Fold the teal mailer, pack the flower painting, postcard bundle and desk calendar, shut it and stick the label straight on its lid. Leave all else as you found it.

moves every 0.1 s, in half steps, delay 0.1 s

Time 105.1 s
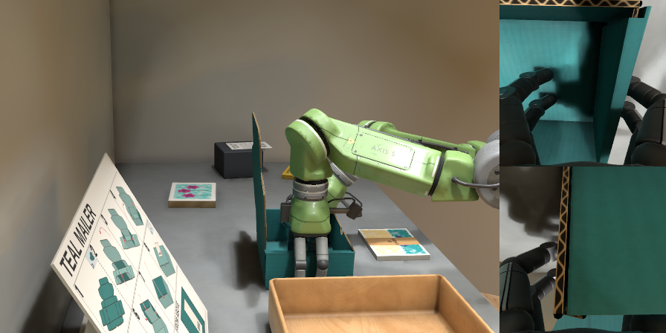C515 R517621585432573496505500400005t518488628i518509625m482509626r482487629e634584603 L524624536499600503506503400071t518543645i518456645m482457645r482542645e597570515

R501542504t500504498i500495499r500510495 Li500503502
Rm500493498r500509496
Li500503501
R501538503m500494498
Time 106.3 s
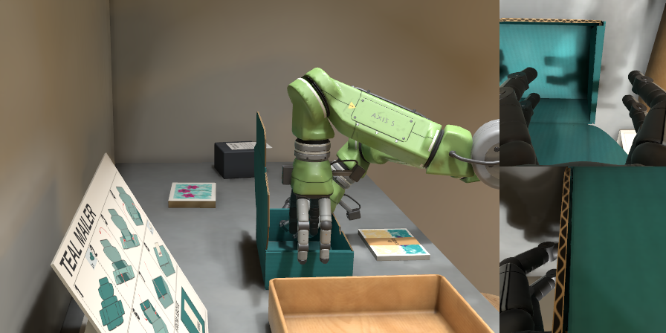C515 R517622586434575496506500400010t518486628i518512627m482512627r482486628e634584603 L524605533500600500506500400119t518567646i518433647m482431646r482567647e597562515

R496478499502500467500t500484504i500518504m500518504r500483504 L514476414t500502500i500498500
R494450498502500453500t500484508i500519510m500520510r500481510 L512486426
R494420505502500440500t500484513i500520517m500521517r500483515 L510490447
R495412528503502444500t500481514i500516513m500516513r500481513 L506494473
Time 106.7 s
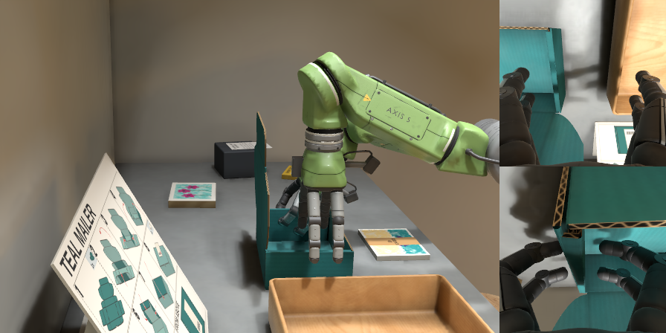C515 R517617586451587497506500400043t518470633i518529632m482529632r482470633e622576601 L527599517500600501506501400126t518574647i518426646m482426646r482574647e600561510

R499428556504504455500t500480510i500516508m500515508r500481508
R504458583501504475500t500481504i500519503m500518503r500481503
R505482598500506492500t500484501i500521502m500521502r500481501
R506496602500506500500t500482500i500521501m500522501r500481500
